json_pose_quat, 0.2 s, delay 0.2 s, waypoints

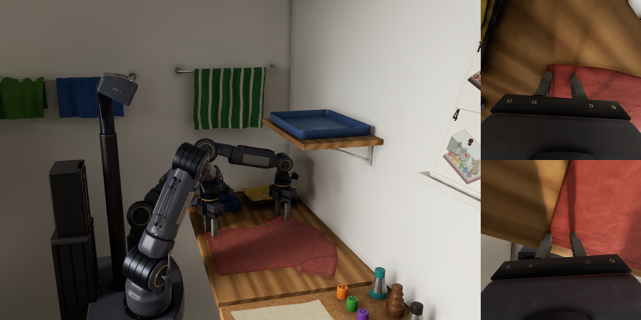R 303 114 16, 0 0 -100, 42 -91 0, 36. L 614 199 15, 0 0 -100, 51 -86 0, 36. Base. Camera 69 -1417 729, 22 94 -27, 97 -23 -1
{"right": {"position": [0.303, 0.114, 0.016], "rotation": [0.000, 0.977, 0.214, 0.000], "gripper": 0.036}, "left": {"position": [0.614, 0.199, 0.015], "rotation": [0.001, 0.964, 0.265, 0.001], "gripper": 0.036}, "base": [0.000, 0.000, 0.000]}

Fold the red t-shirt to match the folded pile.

{"right": {"position": [0.303, 0.114, 0.012]}, "left": {"position": [0.614, 0.199, 0.011], "rotation": [-0.001, 0.965, 0.262, -0.003]}}
